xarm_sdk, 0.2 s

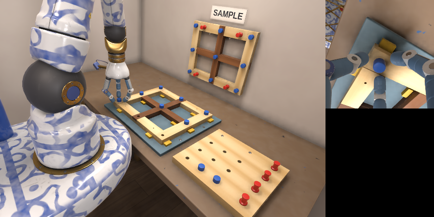R 319 222 899, -1 0 -100, 100 0 -1, 35, tips 0 -25 146, 22 12 146, -22 13 146. Base. Camera -27 -411 1276, 59 63 -51, 75 -65 6
arm.set_servo_cartesian([319.3, 221.6, 899.1, -179.6, 0.2, 89.8])
arm.set_gripper_position(208)
arm.move_thumb(0.0, -25.2, 146.0)
arm.move_index(21.7, 12.3, 146.0)
arm.move_middle(-22.4, 13.1, 146.2)
base.move(0.0, 0.0, 0.0)

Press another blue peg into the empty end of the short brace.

arm.set_servo_cartesian([320.6, 205.3, 916.2, -179.6, 0.2, 89.7])
arm.set_gripper_position(211)
arm.move_thumb(0.0, -24.7, 146.0)
arm.move_index(22.7, 12.8, 146.9)
arm.move_middle(-23.1, 13.3, 146.2)
base.move(0.0, 0.1, 0.0)
